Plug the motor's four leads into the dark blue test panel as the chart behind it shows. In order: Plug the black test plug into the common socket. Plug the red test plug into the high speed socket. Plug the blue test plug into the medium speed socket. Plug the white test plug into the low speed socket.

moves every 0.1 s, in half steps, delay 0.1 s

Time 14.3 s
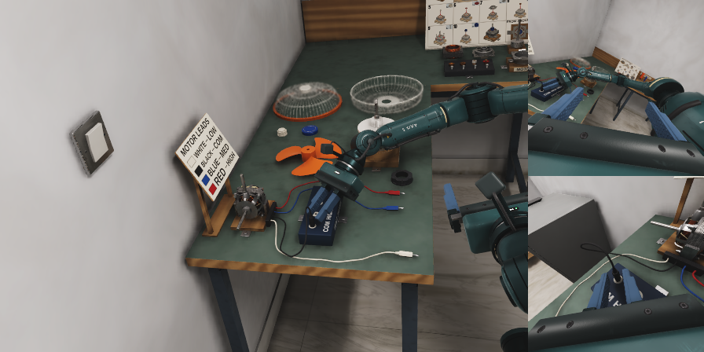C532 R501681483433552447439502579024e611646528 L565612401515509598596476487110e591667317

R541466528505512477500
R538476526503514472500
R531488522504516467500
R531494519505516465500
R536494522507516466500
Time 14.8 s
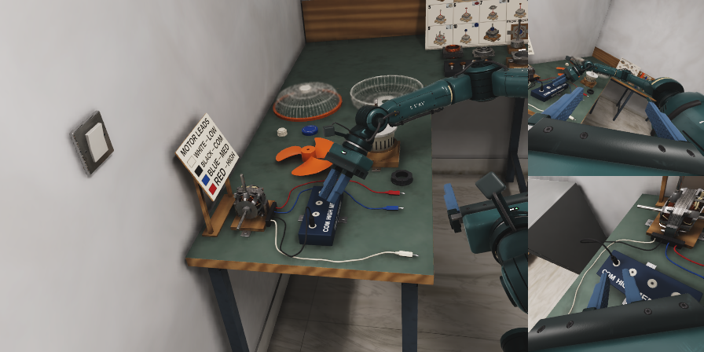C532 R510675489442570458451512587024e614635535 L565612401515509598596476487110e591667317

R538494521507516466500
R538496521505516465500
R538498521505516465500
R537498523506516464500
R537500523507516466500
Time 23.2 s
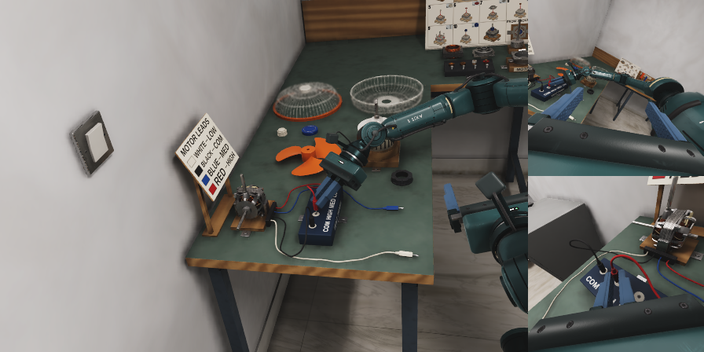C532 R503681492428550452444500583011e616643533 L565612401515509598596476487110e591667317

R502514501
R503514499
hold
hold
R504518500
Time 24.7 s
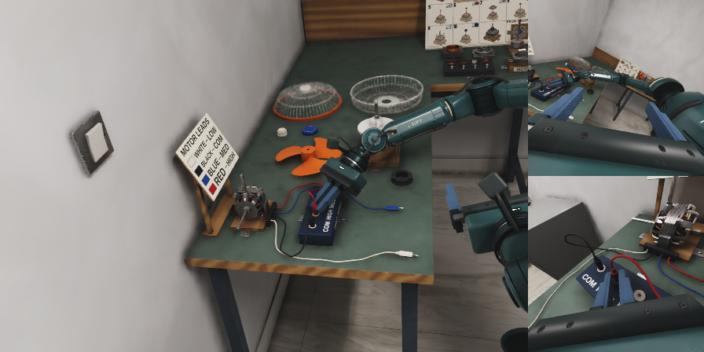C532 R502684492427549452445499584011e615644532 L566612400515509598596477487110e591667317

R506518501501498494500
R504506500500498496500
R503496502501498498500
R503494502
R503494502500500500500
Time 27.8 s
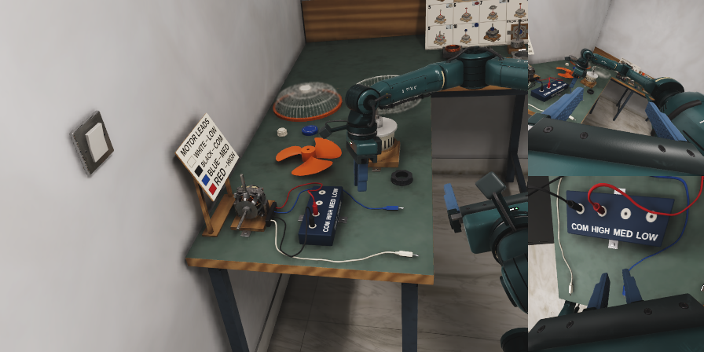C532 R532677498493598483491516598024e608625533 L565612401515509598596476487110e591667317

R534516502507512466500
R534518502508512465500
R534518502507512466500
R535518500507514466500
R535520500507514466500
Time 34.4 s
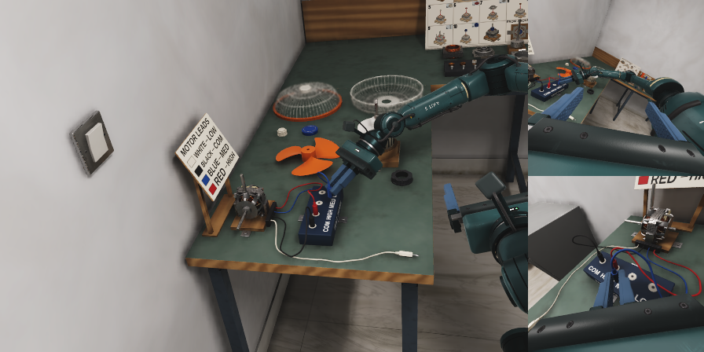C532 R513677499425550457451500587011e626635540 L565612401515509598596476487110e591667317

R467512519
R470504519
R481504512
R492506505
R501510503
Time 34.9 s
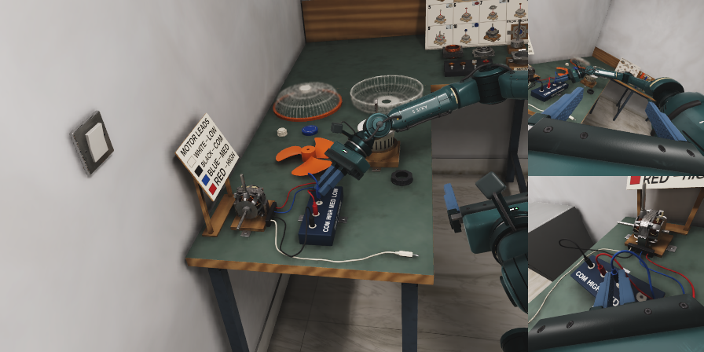C532 R505679503425550457451501587011e620639536 L565612401515509598596476487110e591667317

R502510501
R501512498
R501512498501500498500
R503512499
hold
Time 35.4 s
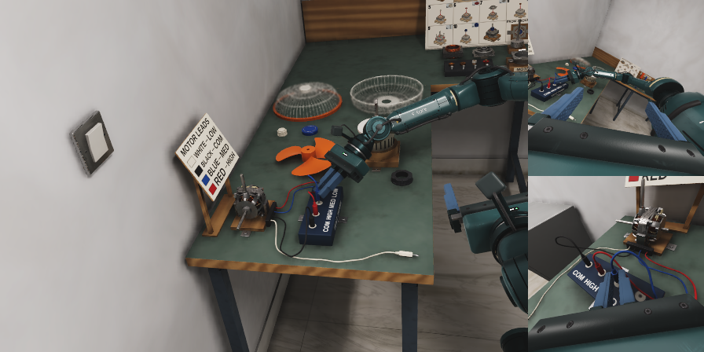C532 R505681503424550458451500587011e620640536 L565612401515509598596476487110e591667317

hold
R503514499
R503522499
R504528498
R504528498501500494500
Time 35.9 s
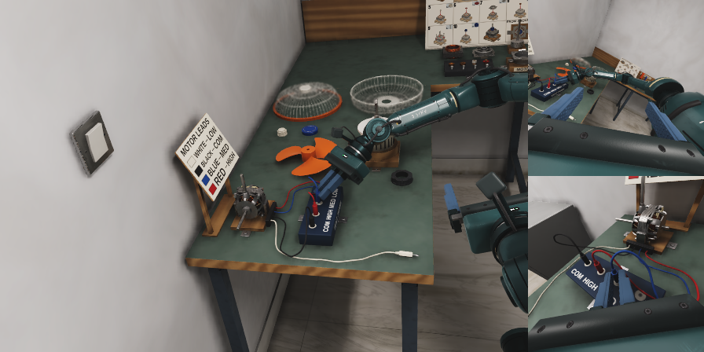C532 R505683503424549458451500587011e620641536 L566612400515509598596476487110e591667317

R506536499
R507542497504498490500
R507548497505498489500
R508546498505498489500
R508548498
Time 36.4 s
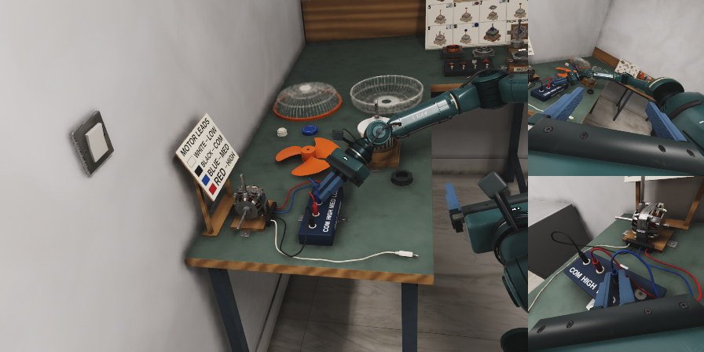C532 R505684503424549458452499588011e620641535 L566611400515509598596477487110e591667317

R508546498
R507532497504498490500
R504518498501498494500
R503506499500498496500
R501496498499498497500
R501494498498498499500
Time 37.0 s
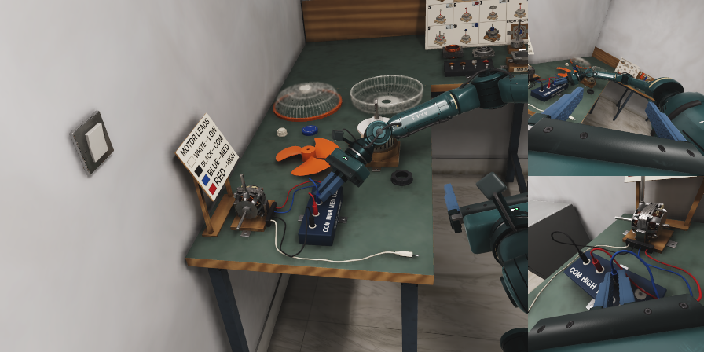C532 R505684503424549458452499588011e620641536 L566612400515509598596476487110e591667317

R501492498
hold
hold
R501492498499500502513
hold
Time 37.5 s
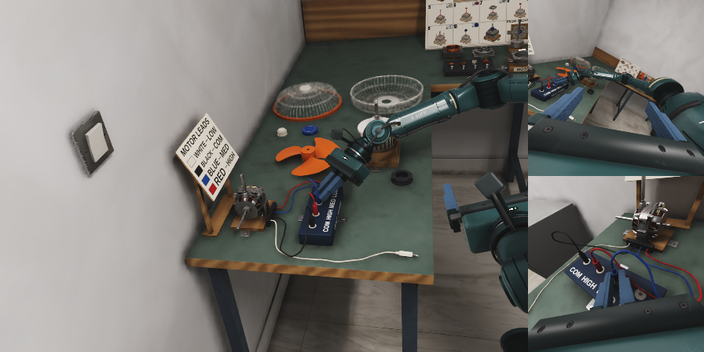C532 R505684503424550458451500587011e620641536 L565612401515509598596476487110e591667317

hold
hold
R505496503500502496500e501484506
R514484508501504491500e506468513
R525472509501506484500
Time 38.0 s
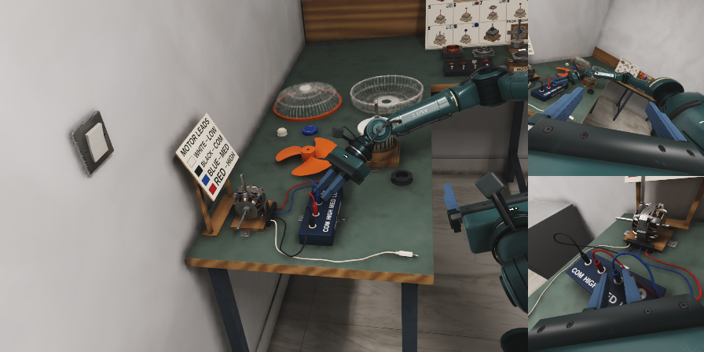C532 R506682504425551458452501588024e620640536 L565612401515509598596476487110e591667317

R537468502500508477500
R537470493501512472500
R531482484503514469500
R525492475502514466500
R525496466503514464500
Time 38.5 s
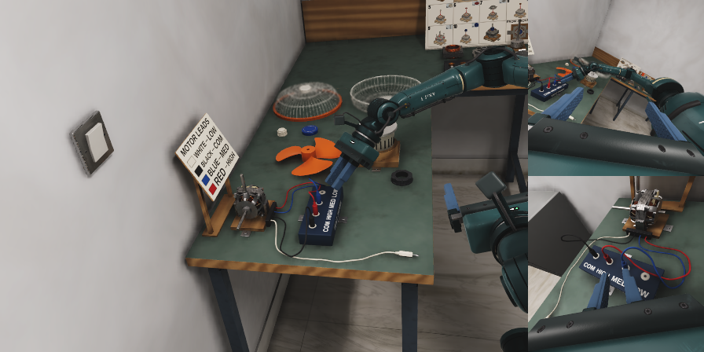C532 R514676502435568466462509592024e623629540 L565612401515509598596476487110e591667317

R529496461503514464500
R528494459502516466500
R527496460500516465500
R528498459500514465500
R530500460503514464500
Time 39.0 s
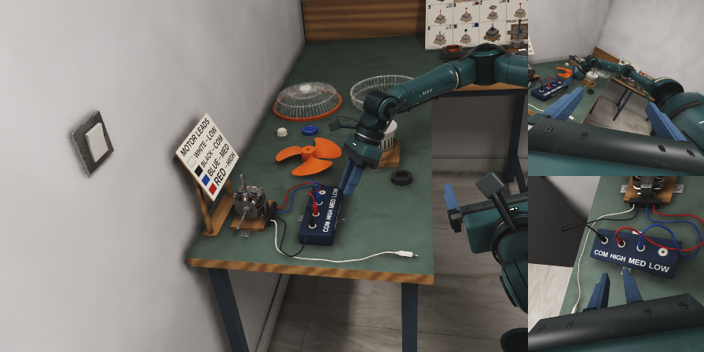C532 R522675492456586475479517596024e616626537 L565612401515509598596476487110e591667317

R530504460502514466500
R530504460502514466500
R529508461503514464500
R530508460503514464500
R531512458503516464500
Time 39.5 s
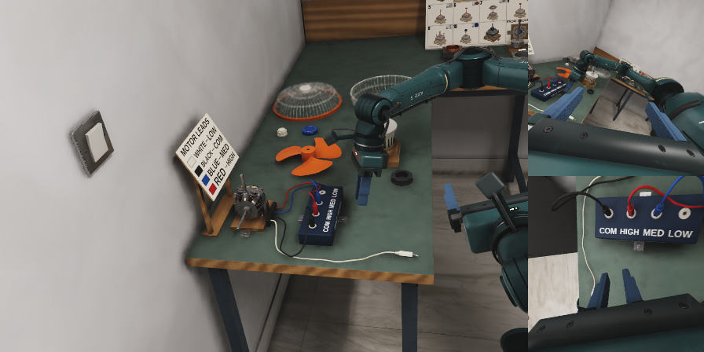C532 R530676481483597482498518598024e605624531 L565612401515509598596476487110e591667317

R531514458502514466500
R529516457502514466500
R528516459502514466500
R531518458502514466500
R531520458502514466500
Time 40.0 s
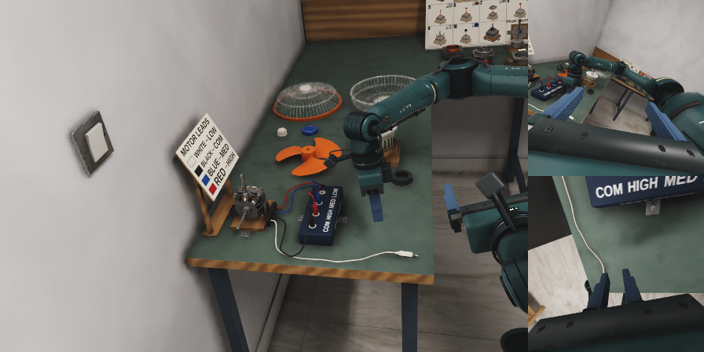C532 R537679471509598485514514598024e594625522 L565612401515509598596476487110e591667317

R531522458502514466500
R530522460502514466500
R530522460502514466500
R527518465502512471500
R519514474501510479500
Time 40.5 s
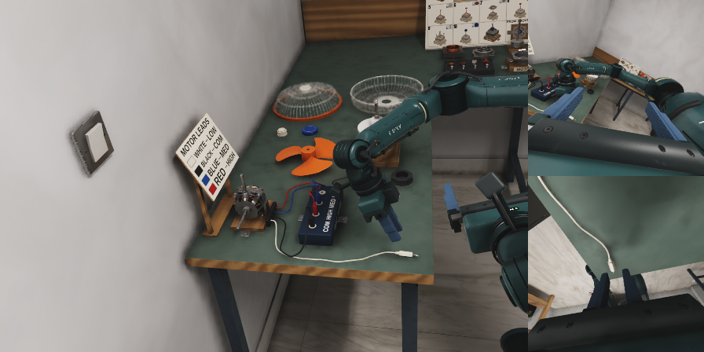C532 R546685459540590483532504595024e586629512 L565612401515509598596476487110e591667317

R511508486501506487500
R504504493
hold
R500502500500500500500
hold
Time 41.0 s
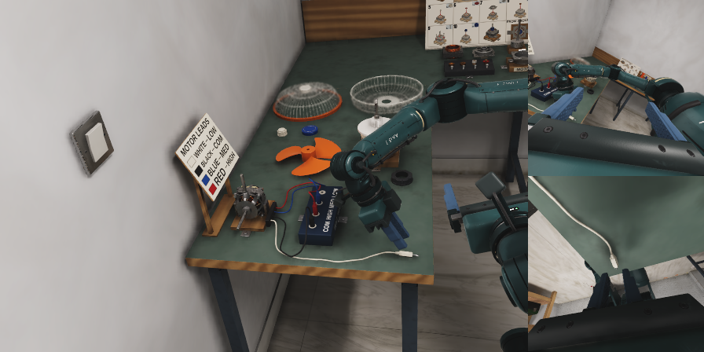C532 R548687456547587482535500594024e584631508 L565612401515509598596476487110e591667317

R500500500
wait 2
R503512499
R504524498
R504532498500498500500e501504498
R501530498e499504494
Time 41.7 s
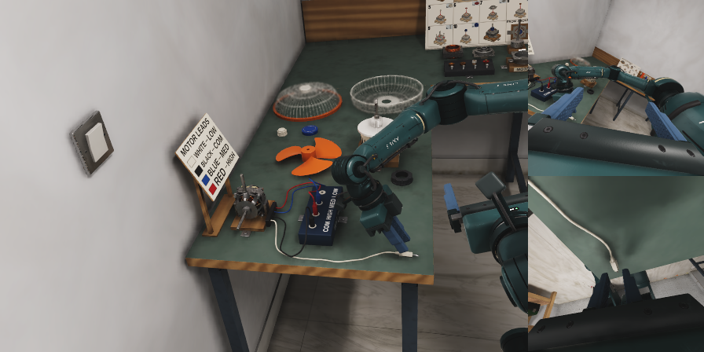C532 R549690456547587482535500594024e584632508 L565612401515509598596476487110e591667317

R500524500
R502522501500500500495
R502514501
R500508500
hold
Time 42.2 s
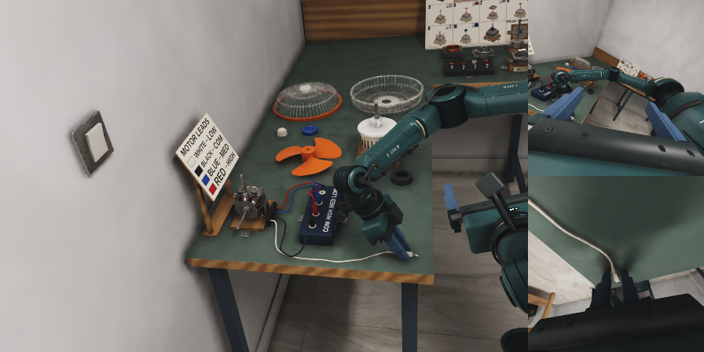C532 R549696456547586483534500594019e584634507 L565612401515509598596476487110e591667317

R500504500500500500481
hold
hold
hold
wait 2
R499488502501498506500
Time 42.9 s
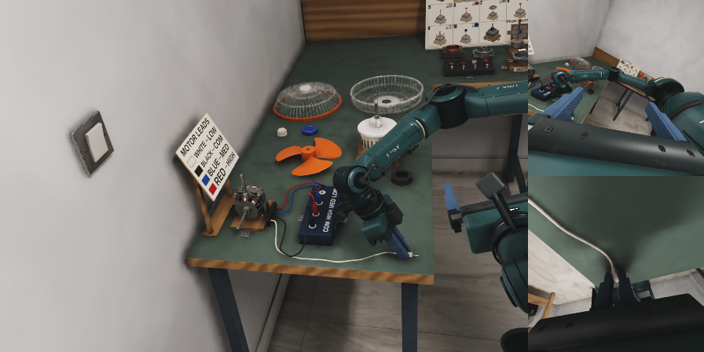C532 R549696456547586483534500594011e584634507 L566612400515509598596476487110e591667317

R497472505500496512500
R491462511500494519500
R488464519500492523500
R484470526498488529500
R480474532497486531500
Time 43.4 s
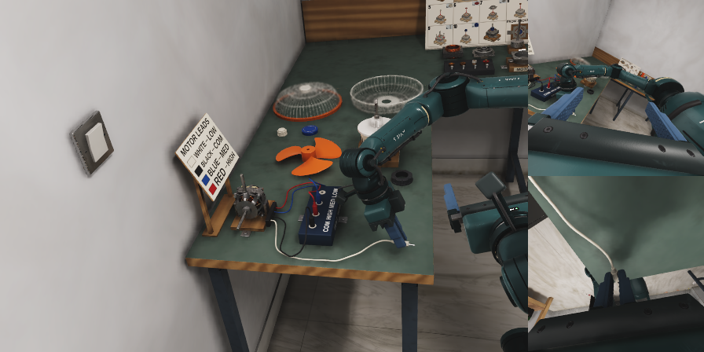C532 R547689458536592485530504595011e587630512 L565612401515509598596476487110e591667317

R477476537498486534500
R474476538498488534500
R474476538500488535500
R476476539500486535500
R476478539498486534500
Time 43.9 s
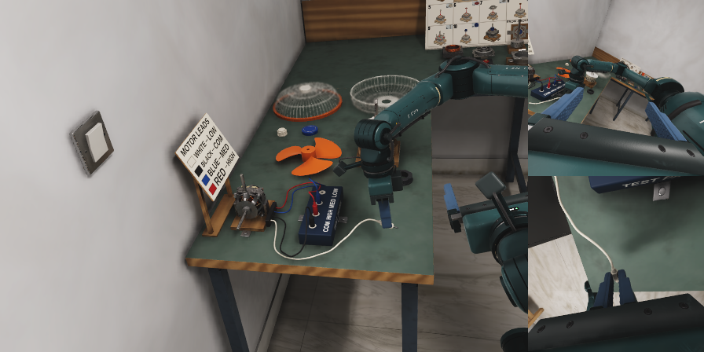C532 R541682469505599486514513598011e595625523 L565612401515509598596476487110e591667317

R476480539498488534500
R476484539499488532500
R476486539500486535500
R475488541500486535500
R475492541498488534500
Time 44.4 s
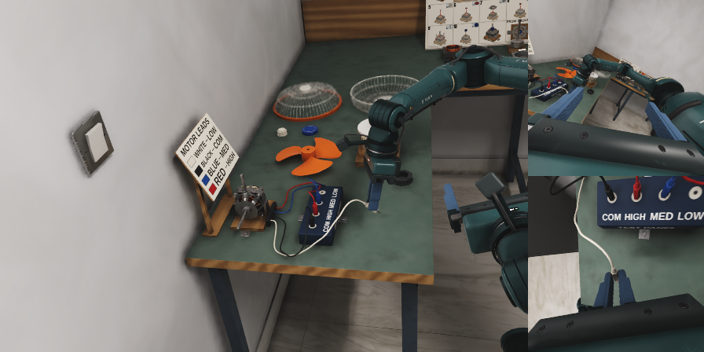C532 R534677479476596483496516599011e607624532 L565612401515509598596476487110e591667317

R472494541498488534500
R472494541498486534500
R473496544498486534500
R472498546500488535500
R472500546500488535500
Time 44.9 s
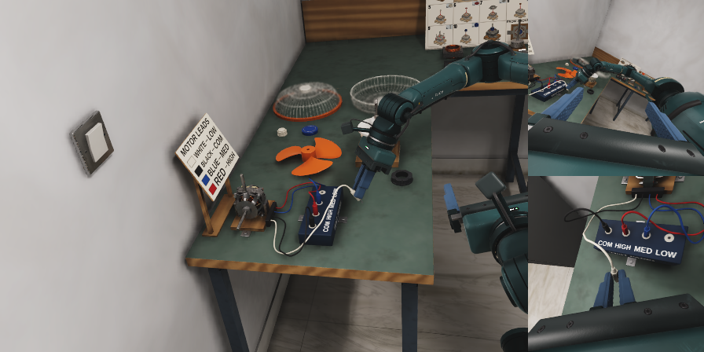C532 R527676490450583477479514597011e619625539 L565612401515509598596476487110e591667317

R473502544498486534500
R474502545498486534500
R473504544498488534500
R473504544498488534500
R474506543499488532500
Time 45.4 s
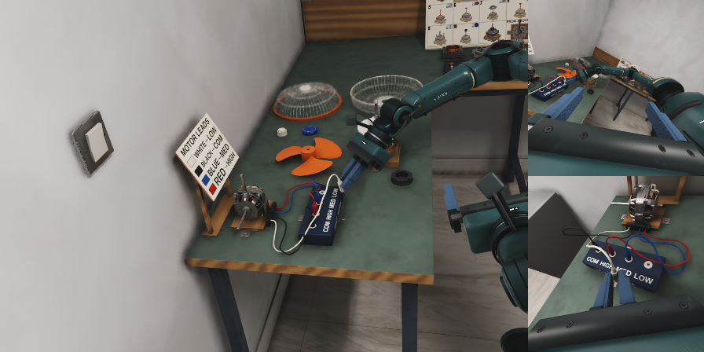C532 R520676501431566469466508594011e628627542 L565612401515509598596476487110e591667317

R479504534500490526500
R485504524500494519500
R493502512501496510500
R497500505501498506500
hold
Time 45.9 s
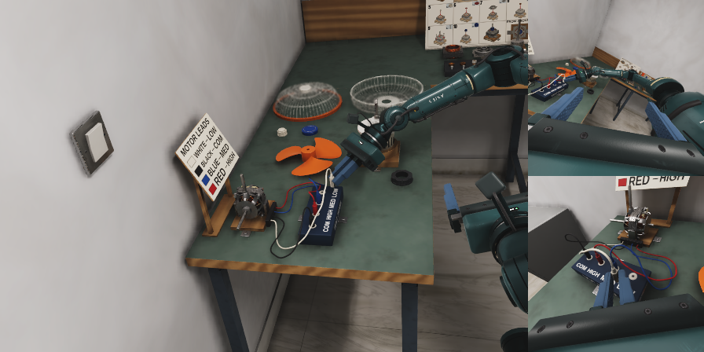C532 R515677509422550464458501591011e630631542 L565612401515509598596476487110e591667317

R501500498
hold
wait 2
R486510508
R472518515
R463518517
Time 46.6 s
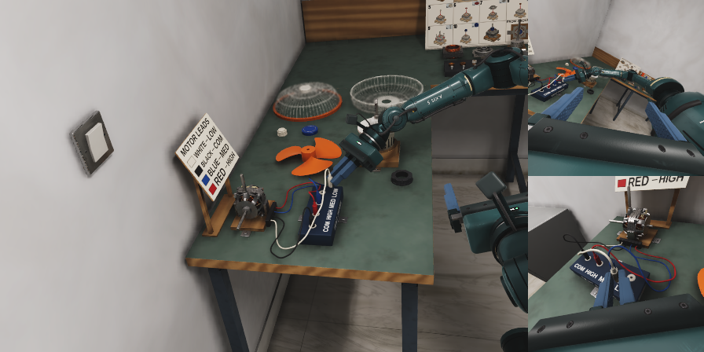C532 R513678510421550463458500591011e629631541 L566612401515509598596476487110e591667317

R464510520
R473504521
R485504517
R502500508
R514496497
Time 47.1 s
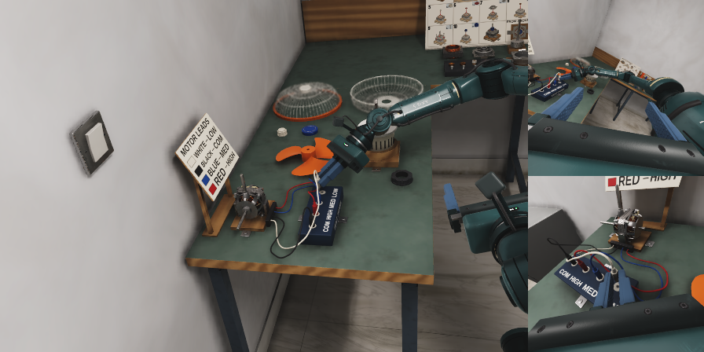C532 R506680515421550464458500591011e623636538 L565612401515509598596476487110e591667317

R514498497
R504506500
R500510500
R499510497
R500510500501500498500
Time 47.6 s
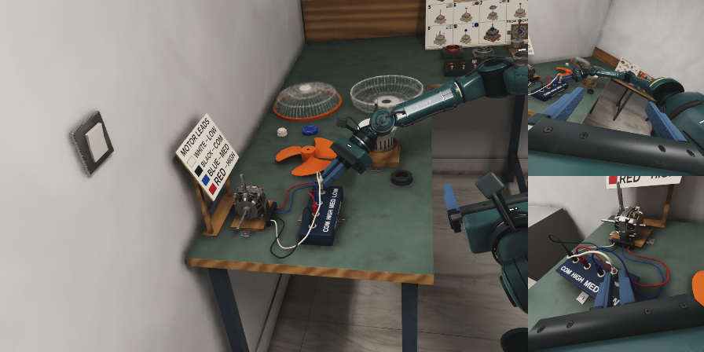C532 R508681514421550464458500591011e625636539 L565612401515509598596476487110e591667317

R502512501
R503512499
hold
hold
R503514499
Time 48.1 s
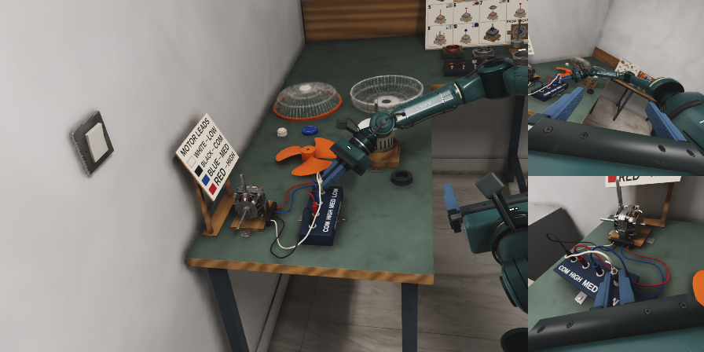C532 R508682514421550464458500591011e624637539 L565612401515509598596476487110e591667317

R503520499
R504524498
R506528499501498494500
R506534499503498492500
R507538497
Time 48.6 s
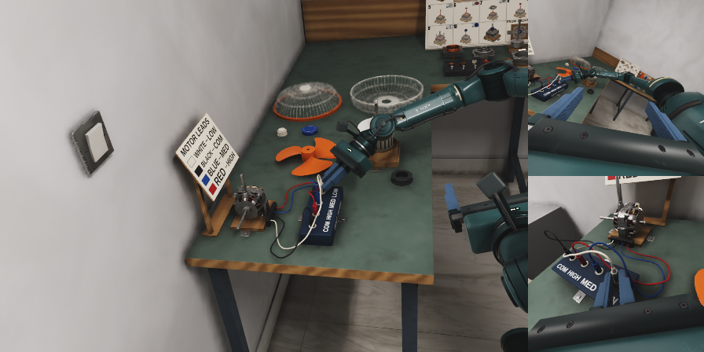C532 R508684514421550464458499591011e624638538 L566612400515509598596476487110e591667317

R508540498502500489500
R508546498503498488500
R508548498e492498497
R508546498
R507532497504498490500
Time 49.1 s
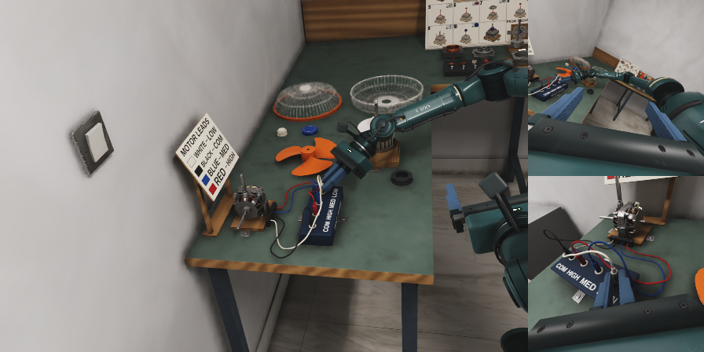C532 R508685514421549464459499591011e624638538 L566612400515509598596477487110e591667317

R506518499501498494500
R503506499500498496500
R501496498499498497500
R501494498
hold
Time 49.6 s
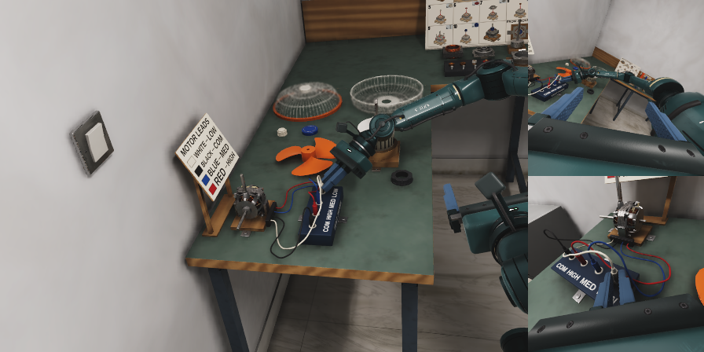C532 R508685514421550464458500591011e624637538 L565612401515509598596476487110e591667317

R503494499499500502500
hold
hold
R501494498500500500513
hold
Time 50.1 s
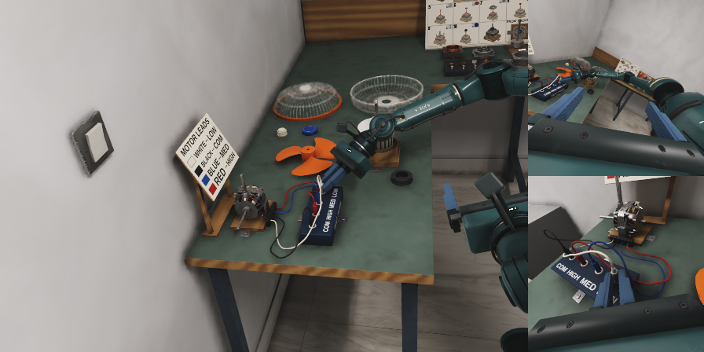C532 R508685514421549464458500591011e624637538 L565612401515509598596476487110e591667317

hold
hold
R502498501
R512484507
R526470511500500500536
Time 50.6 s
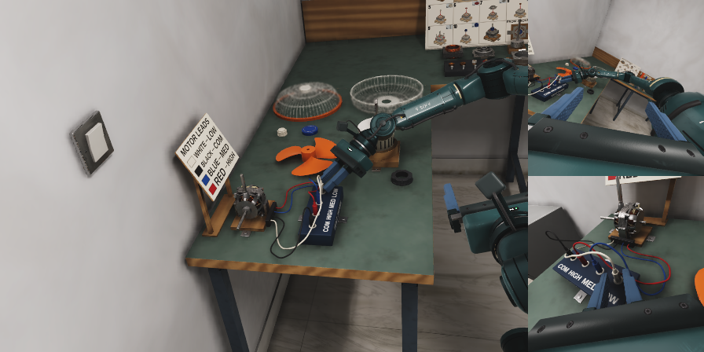C532 R508684514421550464458500591024e624637539 L565612401515509598596476487110e591667317

R537452513500500496500
R541440509504498490500
R541430502508498479500
R538426495513500471500
R533424492514500469500
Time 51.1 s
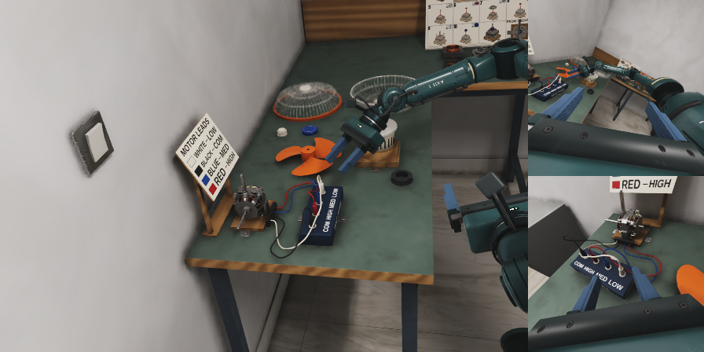C532 R519669516427559465458501591059e633627543 L565612401515509598596476487110e591667317

R530432493513500471500
R524448496510500476500
R515464495507500485500
R507484497503500492500
R501496498
